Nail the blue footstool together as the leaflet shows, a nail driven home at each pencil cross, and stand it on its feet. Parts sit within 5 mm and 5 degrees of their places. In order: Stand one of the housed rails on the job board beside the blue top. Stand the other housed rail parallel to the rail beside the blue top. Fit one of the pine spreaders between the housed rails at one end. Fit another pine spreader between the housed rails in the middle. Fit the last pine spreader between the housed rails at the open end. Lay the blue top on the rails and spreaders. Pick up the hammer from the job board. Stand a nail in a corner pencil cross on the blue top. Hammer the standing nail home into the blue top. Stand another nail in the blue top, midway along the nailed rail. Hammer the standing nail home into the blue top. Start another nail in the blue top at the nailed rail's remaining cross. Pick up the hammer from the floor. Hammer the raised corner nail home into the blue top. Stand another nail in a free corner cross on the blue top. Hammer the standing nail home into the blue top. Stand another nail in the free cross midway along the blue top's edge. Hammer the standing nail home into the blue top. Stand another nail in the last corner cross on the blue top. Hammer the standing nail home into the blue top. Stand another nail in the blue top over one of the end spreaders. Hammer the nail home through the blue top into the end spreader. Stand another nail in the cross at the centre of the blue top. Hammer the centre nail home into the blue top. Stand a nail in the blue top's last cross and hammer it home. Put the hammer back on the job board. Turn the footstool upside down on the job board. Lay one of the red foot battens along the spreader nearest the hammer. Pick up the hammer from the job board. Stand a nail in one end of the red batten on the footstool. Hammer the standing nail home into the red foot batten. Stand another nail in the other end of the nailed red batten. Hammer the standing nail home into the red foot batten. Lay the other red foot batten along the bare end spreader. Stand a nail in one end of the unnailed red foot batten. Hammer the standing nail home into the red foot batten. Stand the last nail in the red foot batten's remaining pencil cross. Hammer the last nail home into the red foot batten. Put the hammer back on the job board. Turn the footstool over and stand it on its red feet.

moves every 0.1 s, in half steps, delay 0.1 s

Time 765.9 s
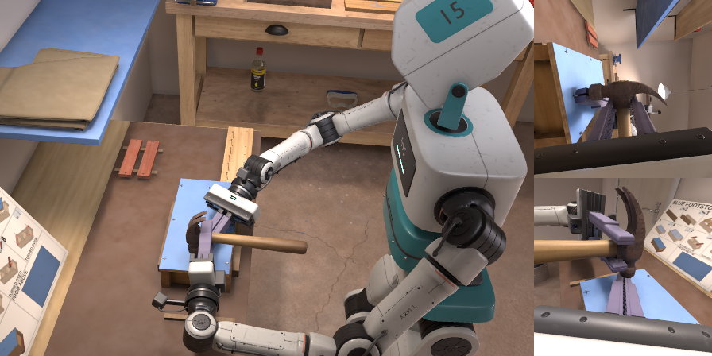C542 R475760468449534421416500554003e558747578 L482741474498497600494400497031e558747401

R500500500500500500505 L507378483516500531500e498486486
L497532499477500493500
L490576503477498480500
L494530502491500492500
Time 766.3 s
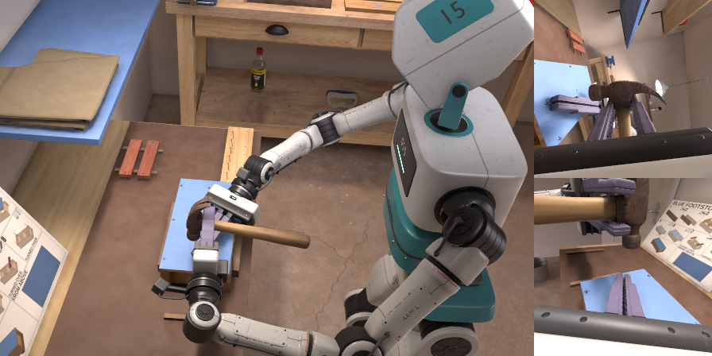C542 R475760468449534421416500554003e558747578 L482733472498499600501400499030e558745398

L500500500
hold
hold
hold
R506490505502500499490
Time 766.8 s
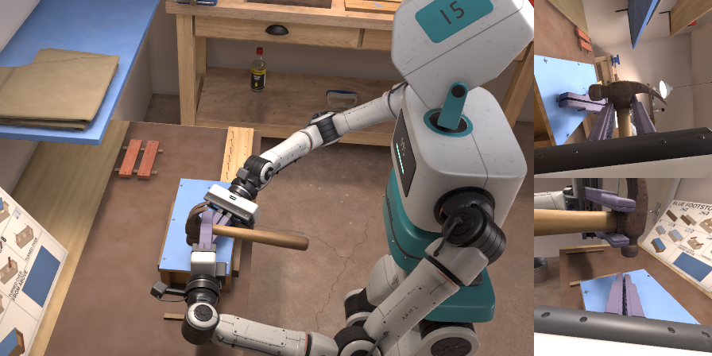C542 R475760468449534421416500554003e558747578 L482734472498500600501400500030e557744398

R510478512
R513472521
R516476524
R511486515
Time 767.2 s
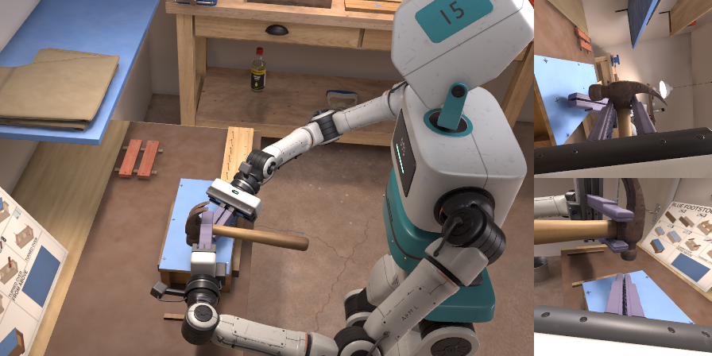C542 R477756471449535422416499555003e559746582 L482734472498500600501400500030e557744398

hold
hold
hold
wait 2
R515490520
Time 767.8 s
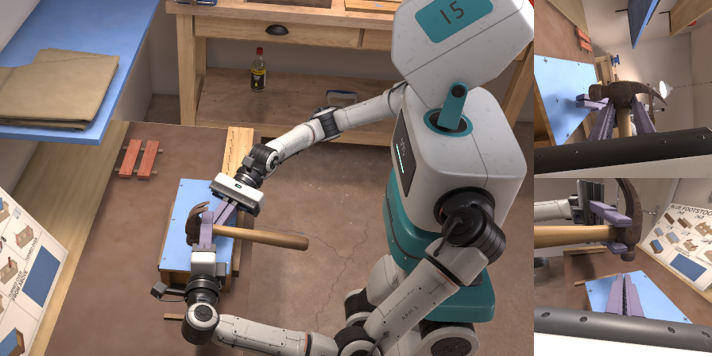C542 R478755472449535421416500554003e559746583 L482734472498500600501400500030e557744398

R528482543
R541474563
R546472573501498497500
R542482579508498493500
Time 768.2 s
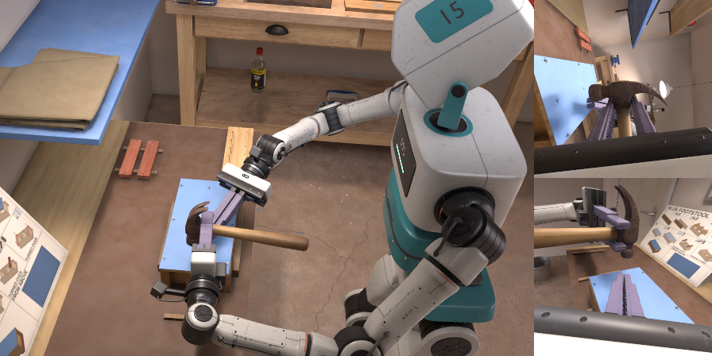C542 R485751483449535422416499555003e566744595 L482734472498500600501400500030e557744398

R533494578517498488500
R522504577524500484500
R518512576529500480500
R516514577531498480500
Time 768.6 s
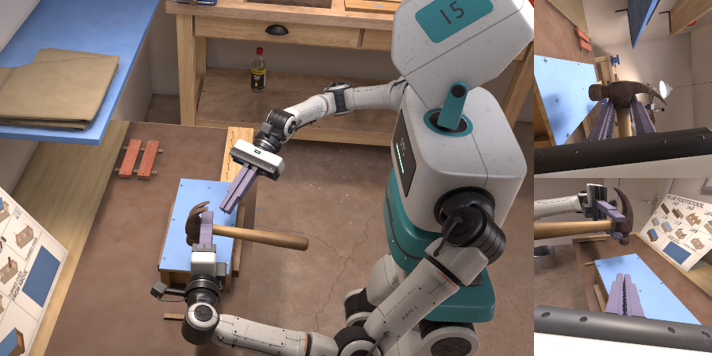C542 R491750500453550427416500555003e569734606 L482734472498500600501400500030e557744398

R514514577531498480500
R515514579531500480500
R517514579531500480500
R517514579531500480500
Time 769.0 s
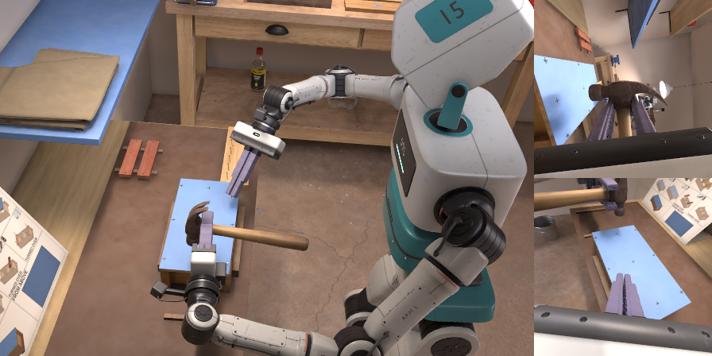C542 R494753517462572441416500554003e568725611 L482734472498500600501400500030e557744398

R517514579531500480500
R517512579531500480500
R517512581529500480500
R518520582526500483500
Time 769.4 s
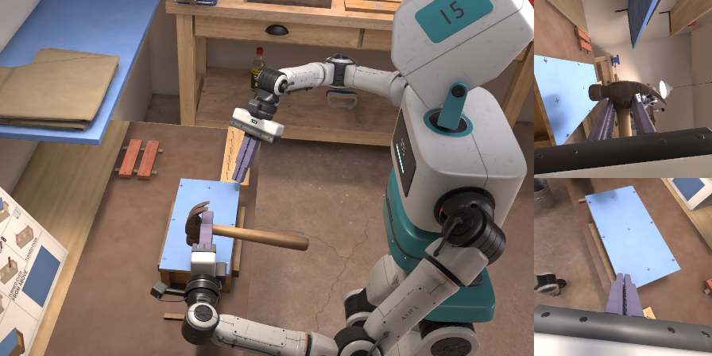C542 R498756534474588459416500554003e566718612 L482734472498500600501400500030e557744398

R518530582519500488500
R520542582510500493500
R522550581505500496500
R518544570
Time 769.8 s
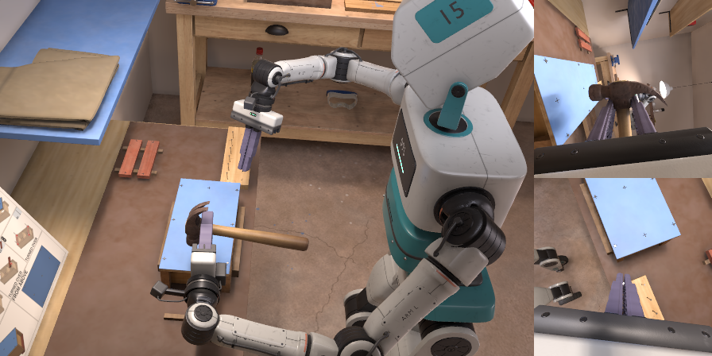C542 R502764552482594470416501554003e574717618 L482734472498500600501400500030e557744398

R512534551
R507518527
hold
R500500500
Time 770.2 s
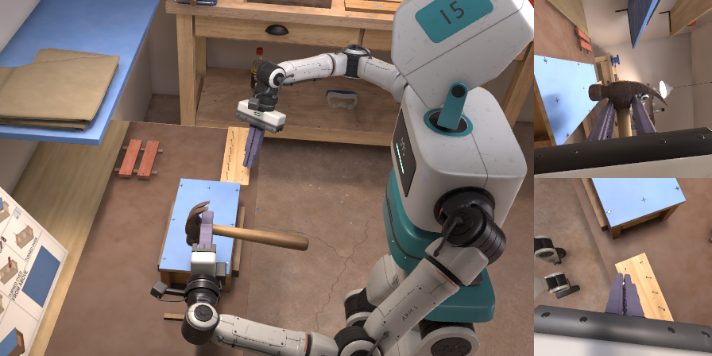C542 R504770561482594471416501554003e579717621 L482734472498500600501400500030e557744398

hold
R499502498
R490506488
R483512478e479504488
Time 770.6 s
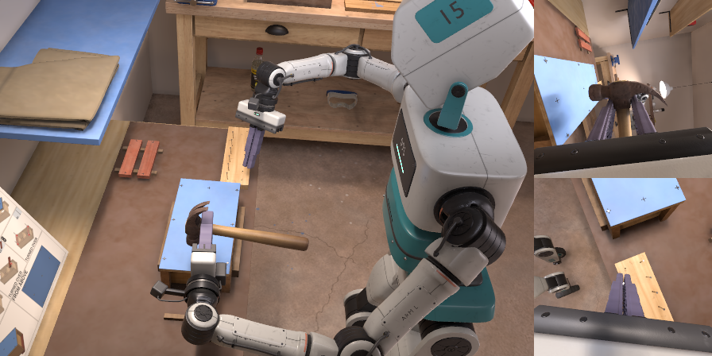C542 R504770561482594471416500554003e578718620 L482734472498500600501400500030e557744398

R479516473501500502500
R479516475
R486516483
R493514492
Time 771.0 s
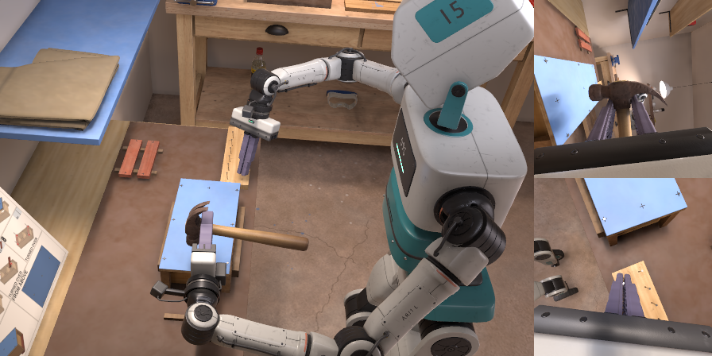C542 R499774555481594471416500554003e574719617 L482734472498500600501400500030e557744398

R499508498
hold
hold
hold
